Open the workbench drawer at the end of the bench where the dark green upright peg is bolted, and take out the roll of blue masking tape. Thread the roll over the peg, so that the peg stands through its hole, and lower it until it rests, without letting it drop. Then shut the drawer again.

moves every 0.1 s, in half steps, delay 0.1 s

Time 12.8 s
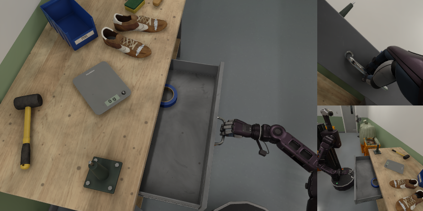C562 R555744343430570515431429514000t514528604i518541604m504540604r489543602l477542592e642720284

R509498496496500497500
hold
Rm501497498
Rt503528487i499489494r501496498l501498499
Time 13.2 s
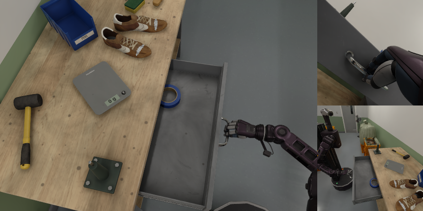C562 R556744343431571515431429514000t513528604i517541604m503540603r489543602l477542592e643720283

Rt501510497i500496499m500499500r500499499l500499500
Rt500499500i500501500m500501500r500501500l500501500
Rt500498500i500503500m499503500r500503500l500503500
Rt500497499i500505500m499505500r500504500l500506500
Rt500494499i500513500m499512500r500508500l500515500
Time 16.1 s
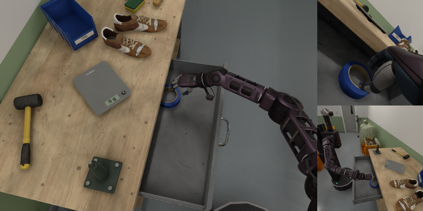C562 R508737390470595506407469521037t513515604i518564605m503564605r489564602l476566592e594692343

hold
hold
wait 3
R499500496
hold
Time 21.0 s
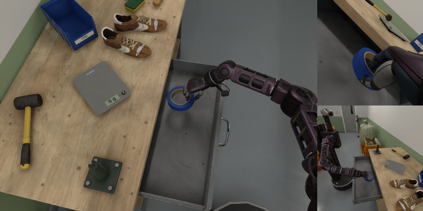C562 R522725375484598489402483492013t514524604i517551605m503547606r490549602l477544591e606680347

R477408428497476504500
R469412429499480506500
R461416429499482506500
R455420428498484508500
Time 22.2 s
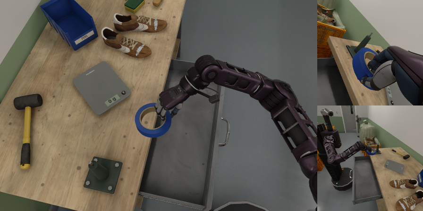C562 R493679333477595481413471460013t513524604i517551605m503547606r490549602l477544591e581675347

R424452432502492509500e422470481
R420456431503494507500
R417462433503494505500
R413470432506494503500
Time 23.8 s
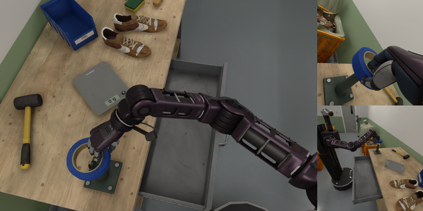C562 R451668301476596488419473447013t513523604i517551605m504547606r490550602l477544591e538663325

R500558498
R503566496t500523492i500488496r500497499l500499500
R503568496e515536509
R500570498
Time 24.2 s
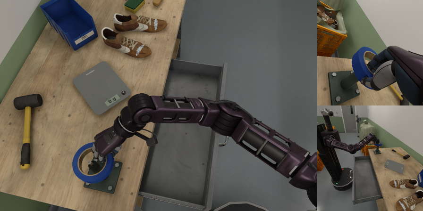C562 R451681301477597488419474447013t513523605i517551605m504547606r489550602l476545592e540670327

R500572498
R501572496
R502570498
R502562498
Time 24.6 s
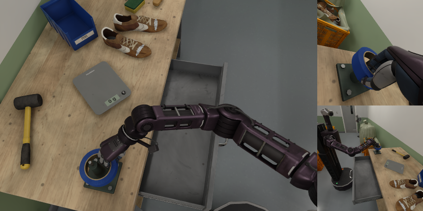C562 R451694301477597488419474447013t513523605i517551606m504547606r489550602l476545592e542677327

R503550496
R501538496
R501528496
R500522498
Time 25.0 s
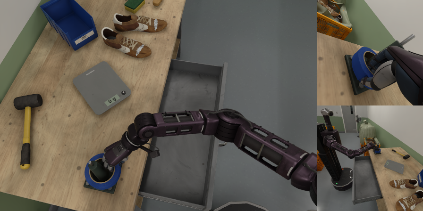C562 R451706301477597488419474447013t513523605i517551606m504547606r489550602l476545592e544683326

R502518498
hold
hold
R500504498
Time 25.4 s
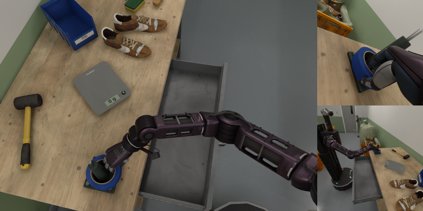C562 R451709301476596488419474447013t513523605i517551606m504547606r489550602l476545592e544685326

hold
Rt500518494i500491497m500494497
Rt500506499i500497499m500498499r500499500
Rt500499500i500501500m500501500r500501500l500501500
R502502498t500497500i500503500m500503500r500503500l500504500
Rt500496500i500505500m500505500r500505500
R504500499t500495499i500507499m500510499r500506499l500517500
R504496499t500499500i500505500r500506500l501516499
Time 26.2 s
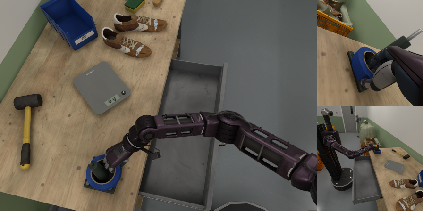C562 R452709301476596488419474447021t513519605i518555606m504552606r489554602l476548592e544685326

R504476499t500502500i500502500m500505500r500503500l502511499
R502456498i500499500l501502499
R510456500496506509500t500502500m499502500l500499500
R522470502492512519500m499500500l499498500
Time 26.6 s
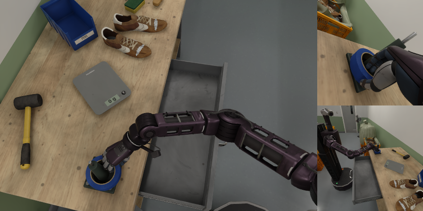C562 R452705301476596488419474447026t513520605i518558605m504558605r489558602l477562591e544683327

R542480506489516526500t500501500e571524544
R558486507486518530500m500499500e589532546
R576490507486518532500
R587494505486516532500
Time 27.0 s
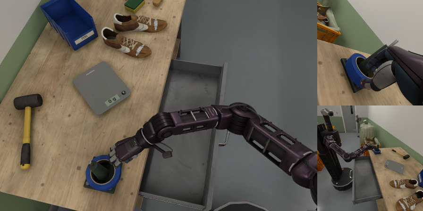C562 R461700303456588484421453461024t513521604i518558605m503558605r489558602l476560591e563689337

R597500503488516532500
R606504500488516532500
R614508500488516532500
R614510500490514531500
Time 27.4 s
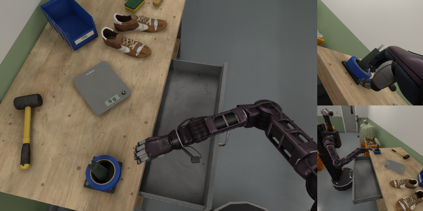C562 R481699304435574484430433475024t513521604i518558605m503558605r489558602l476560591e590698340

R614514500492514529500
R608516499493514525500t500505500i500495500m500495500r500495500l501495500
R610522501493516523500
R610526501495516524500t500505500i500495500m500495500r500495500l500495500
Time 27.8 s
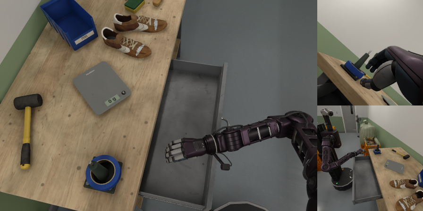C562 R504701304420558486444419486019t513523605i518555605m503555605r489556602l477557591e619708328

R612532502495516524500t500504500i500495500m500495500r500495500l500496500
R610536501496516522500t500504500i500495500m500495500r500495500l500496500
R607544503497518518500i500498500m500498500l500496500
R604552502499518516500t500506498i500497499m500498499
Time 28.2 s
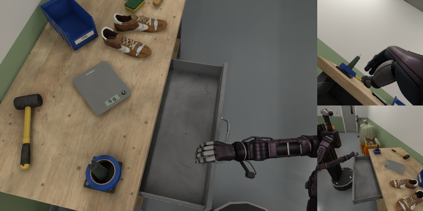C562 R525705305411545492456411493009t513528605i518550606m503550605r489550602l477552591e640709312

R596564500499518514500t499502500i500499500m500499500
R587576501498520512500t500505498i500497499m500498499
R567590501497520504500t501510497i500494498m500497499
R546602503498520498500t500499500i500500501m500500501
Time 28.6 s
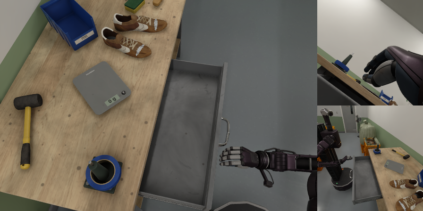C562 R545717305406534503466406499003t513532604i518547605m503548605r489548602l477550591e655704293

R522612504497518493500t500501500i500499500m501500500
R499610506498516489500t500495502i500502501m500501501
R485590505496512487500
R481564502498508489500t500497501i500502500
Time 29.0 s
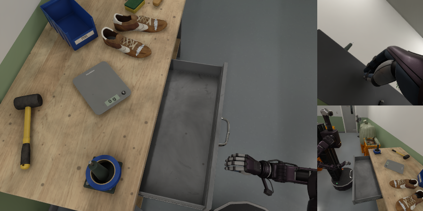C562 R551741306409538515462408506001t513533604i518546605m503547605r489548602l477550591e651712282

R487534502497504493500
R494512501499502496500
R498502500
hold
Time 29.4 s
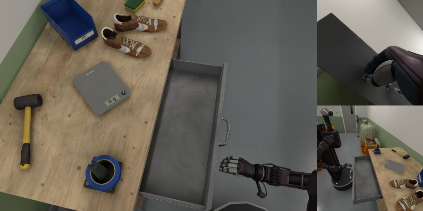C562 R549747307411542517459409508004t513531604i518548605m503548606r489548602l477550591e649714281

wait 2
R498500502
hold
R498500502
hold
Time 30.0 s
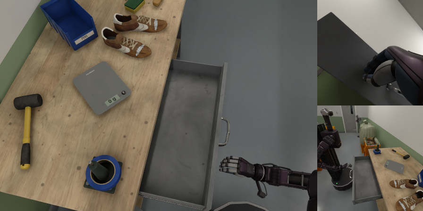C562 R549747307411542517459409508004t513531604i518548605m503548606r489548602l477550591e650714281

hold
hold
R481500502
R464500507
R453500509
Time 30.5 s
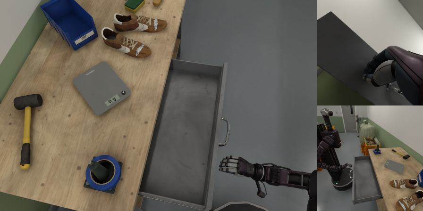C562 R547747308411542517459409508004t513531604i518548605m503548606r489548602l477550591e647716282

R449500510
R432500515
R411502519i500502501m500503501
R396502522500500500500
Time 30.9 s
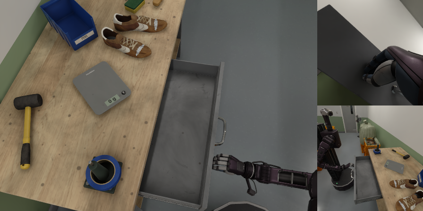C562 R538747310411542517459409508001t513531604i517545604m503545604r489548602l477550591e642720284

R391500524i500503501m500504501
R391500524i500504501
R393500524i500504501
R393500524502500500500i501504502m500504502
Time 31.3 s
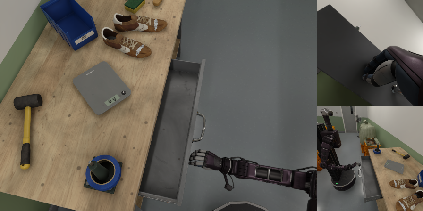C562 R516747314411542517459409508002t513531604i517546604m503546604r489548602l477550591e625729289

R393500524i501504502
R393500524500500500500
R396498522i500505501
R404498520500500500500
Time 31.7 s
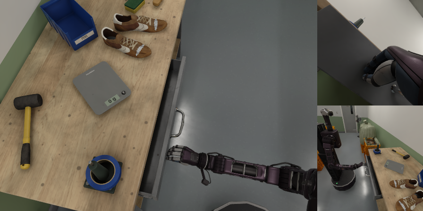C562 R494747320410541517460409508003t513531604i518547605m504548605r489548602l477550591e604734294

R415498516
R430498515i500503501
R445500512
R458500508m500501501
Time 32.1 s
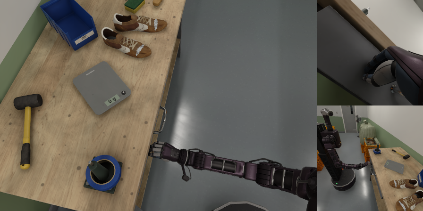C562 R476747324410540517460409508005t513531604i518549606m503549606r489548602l477550591e585732298

R466500506m500499500
R471500504
R475500505i500499500m500498499
R485498503i500498499
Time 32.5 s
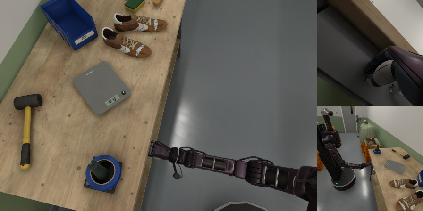C562 R468747325410541517460409508005t513531604i518550606m503549606r489548602l477550591e577730299

R489502502
hold
Ri500504502m500503502
R498504500t500493500i501512502m500511502r500505500l500507500
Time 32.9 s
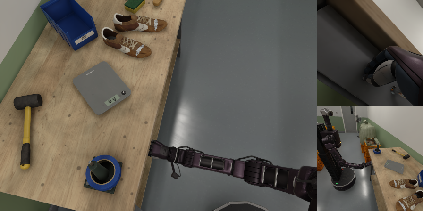C562 R467746326410540518460408507001t513531604i517545604m504545604r489548602l477550591e575730299

R519502496t500484500i500520501m500519501r500516500l500514501
R545498488i500523500m500520500r500514500
R573492482i500517499m500514500r500510500l500509500
R588488476i500504500m500504500
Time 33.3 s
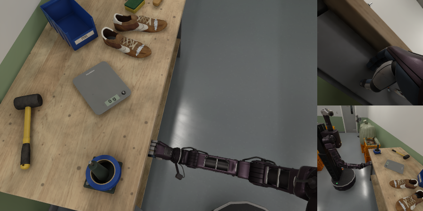C562 R473747324410541517460409508034t513517604i518565605m504564605r489562602l477563592e580731299

R579490481i500497500m500499500
R558494485m500497500
R528496491i500497500
hold
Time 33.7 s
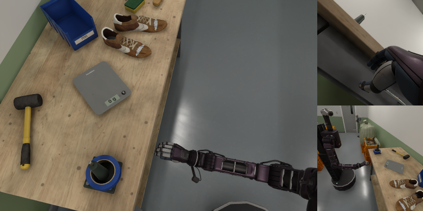C562 R488745321411541518460409508036t513515604i518564605m504564605r489564602l476566592e599734296

hold
hold
hold
hold
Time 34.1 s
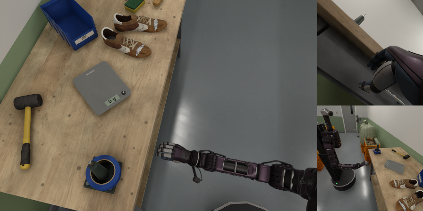C562 R488745321410541517460409508036t513515604i518564605m504564605r489564602l476566592e599734296

hold
hold
hold
hold
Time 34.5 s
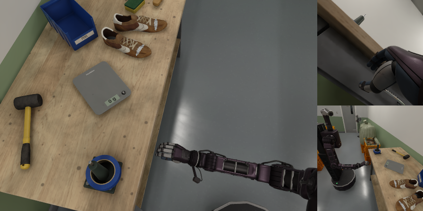C562 R488745321410541517460409508036t513515604i518564605m504564605r489564602l476566592e599734296

done
